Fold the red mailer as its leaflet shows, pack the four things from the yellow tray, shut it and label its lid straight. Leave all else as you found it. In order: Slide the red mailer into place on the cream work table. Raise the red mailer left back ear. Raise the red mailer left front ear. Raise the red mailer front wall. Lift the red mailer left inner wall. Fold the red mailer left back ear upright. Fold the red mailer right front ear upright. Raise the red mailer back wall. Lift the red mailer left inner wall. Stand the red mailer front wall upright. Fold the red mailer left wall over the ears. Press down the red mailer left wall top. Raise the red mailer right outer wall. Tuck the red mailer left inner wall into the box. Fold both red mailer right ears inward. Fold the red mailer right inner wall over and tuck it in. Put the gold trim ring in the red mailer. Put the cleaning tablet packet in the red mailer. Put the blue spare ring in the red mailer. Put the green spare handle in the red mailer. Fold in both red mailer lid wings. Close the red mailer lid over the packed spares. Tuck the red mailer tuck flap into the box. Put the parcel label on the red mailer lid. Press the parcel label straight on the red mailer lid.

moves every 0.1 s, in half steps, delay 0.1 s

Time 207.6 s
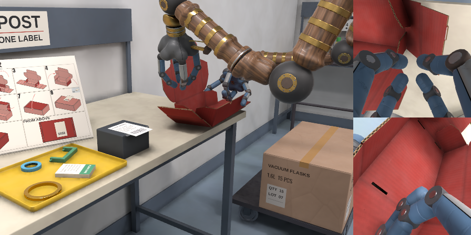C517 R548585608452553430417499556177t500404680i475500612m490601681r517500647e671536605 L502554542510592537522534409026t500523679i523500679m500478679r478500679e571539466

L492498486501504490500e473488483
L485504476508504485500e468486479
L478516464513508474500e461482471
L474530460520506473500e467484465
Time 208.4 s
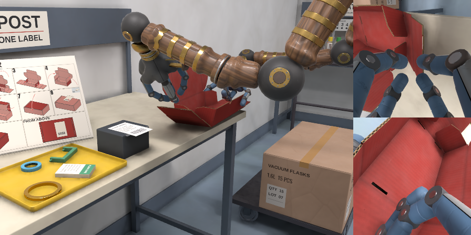C517 R547585608452553430417499556177t500404680i475500612m490601681r517500647e671536605 L495564531538576552526545415026t500523679i523500679m500478679r478500679e562535455

L497514490507498496500
hold
hold
hold
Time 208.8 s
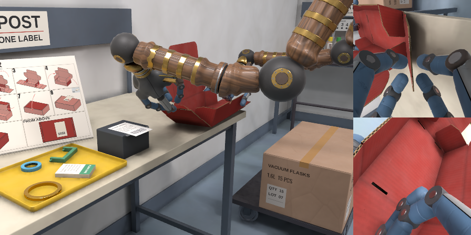C517 R547585608452553430417499556177t500404680i475500612m490601681r517500647e671536605 L494569529542569559530551419026t500523679i523500679m500478679r478500679e562535454

R508502502t500497499 Lt500501500i502500500m500498500r498500500
R512504505499502503500t500492497 Lt500507500i507500500m500492500r492500500
R513504507500502504500t500488496 Lt500512500i513500500m500487500r487500500
R515504506500502504500t500489496 L503502501t500514500i514500500m500486500r486500500
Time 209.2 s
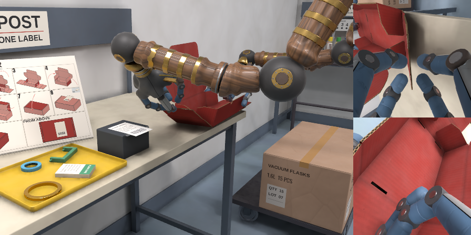C517 R548586609452553430417499556181t500400679i475500612m490601681r517500647e672536604 L494569529542569559530551419030t500525679i525500678m500476679r476500679e562535454

R515504508500504504500t500494499 L503518510498502501500
R513504507500504504500t500503502 L503536519496502502500
R513504507500502504500 L498546513
R513506507502502504500 L496548500501500502500m500499500r499500500
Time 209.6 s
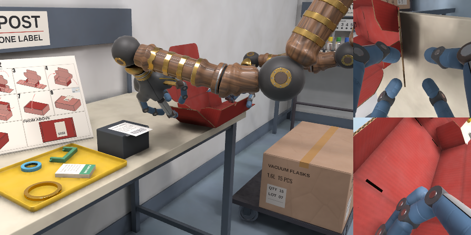C517 R551587611448551431419496558190t500390676i475500612m490600681r517500647e674538602 L494573531542570558529550418057t500539679i538500678m500462679r463500679e562535455

L504544503503500501500
L515538515504500498500
L521522525
L522506529502498499500
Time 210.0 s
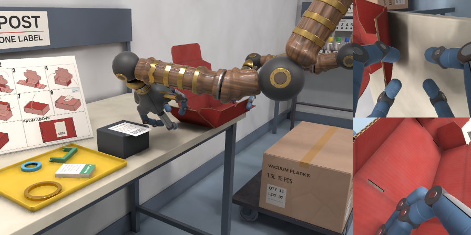C517 R552588612447551432420494559187t500393677i475500612m491600681r517500647e675538600 L494583533543569559529551419058t500539679i538500678m500462679r462500679e563535456

L521490525504498498500
L519482522504500498500
L517480518504500498500
L517480518504500498500
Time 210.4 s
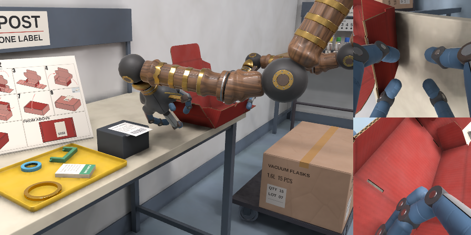C517 R552588612447551432420494559188t500393677i475500612m490600681r517500647e675538600 L498583539543567560530552420058t500539679i538500678m500462679r462500679e565536457

L514480517504500498500
L513482516504500498500
L509488509
hold
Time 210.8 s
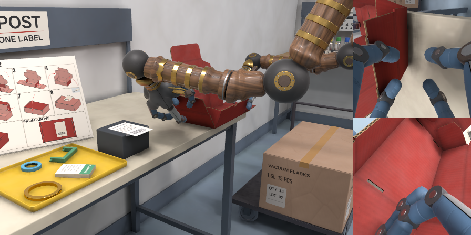C517 R552588612447551432420494559188t500393677i475500612m490600681r517500647e675538600 L501579543544565562531554421058t500539679i538500678m500462679r462500679e566537458

hold
hold
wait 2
L499498498
hold
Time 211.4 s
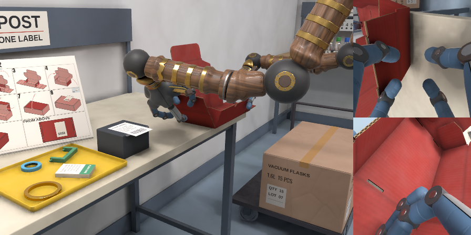C517 R552588612447551432420494559188t500393677i475500612m490600681r517500647e675538600 L501578543544565562531554422058t500539679i538500678m500462679r462500679e567537458

hold
hold
Rt500525504m511497500
Rt500526505
Rt500521504m509495501
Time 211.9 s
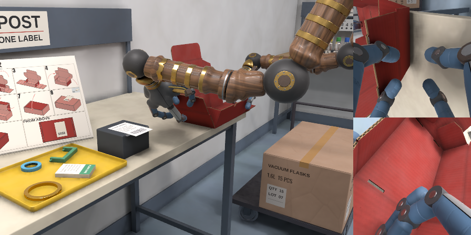C517 R552588612447551432420494559176t500404680i475500612m496600681r517500647e675538600 L501578543544565562531554422058t500539679i538500678m500462679r462500679e566537458

Rt500506501m500490502
Rt501502500m497489502
Rt501501500m496491502
hold
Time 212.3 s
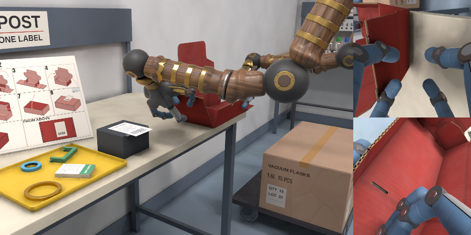C517 R552588612447551432419495559166t500413681i475500612m498598681r517500647e675538600 L501578543544565562531554422058t500539679i538500678m500462679r462500679e566537458

hold
hold
Rt500520499m504489501
Rt500525500
Rt500529499
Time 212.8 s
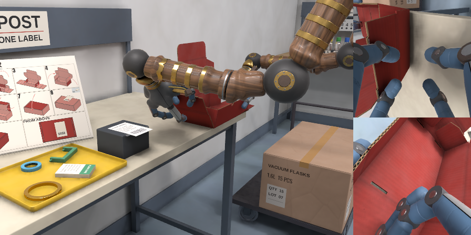C517 R552588612447551432420495559163t500415681i475500612m497598681r517500647e675538600 L501578543544565562531554422058t500539679i538500678m500462679r462500679e566537458

Rt500529497m502490502
Rt500524496
Rt500517495
hold
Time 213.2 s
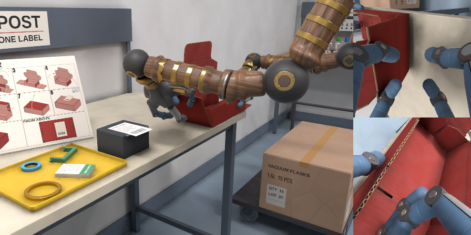C517 R552588612447551432419495559148t500436681i475500612m500603679r517500647e675538600 L501578543544565562531554422058t500539679i538500678m500462679r462500679e566537458

hold
hold
R505500497498500501500 L515496515498498501500t500503500i503500500m500497500r497500500
R507502496497502499500 L525494530496498502500
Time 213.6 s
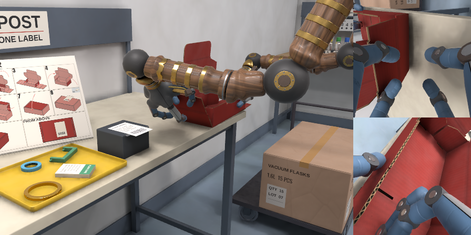C517 R552588612447551432420494559148t500436679i475500612m500604678r517500647e675538600 L501578543544565562531554422058t500539679i538500678m500462679r462500679e566537458

R507502496 L529492537495498503500m500497500
R507502496499502498500 L529488537
R506502494 L526486536497500504500r499500500
R503504494499500498500 L526486536
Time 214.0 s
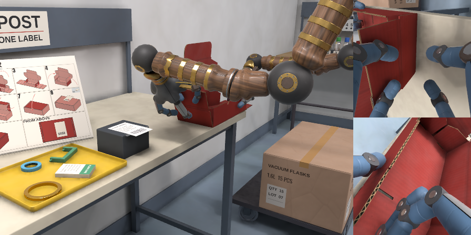C517 R553589611446550432420496560148t500437679i475500612m500605678r517500647e676539599 L506577550542567561531552421063t500542679i541500678m500459679r459500679e570539461

R502506492 L530488538496500502500i502499501
L530490538496500502500i503498501m503497501
L522492527
L512498514i505496502m504495502
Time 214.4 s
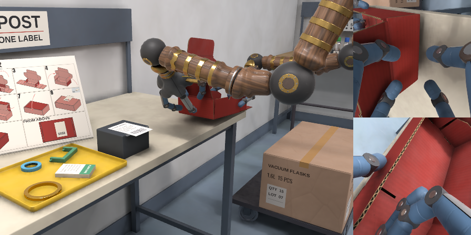C517 R554588612446550432421498561149t500438678i475500612m502607677r517500647e676539599 L511574557541569560531551420061t500542679i539502678m498461678r458500679e572539463

hold
Li505496502m505495502
L504500500i505496501m504495501
L496504489m504495501
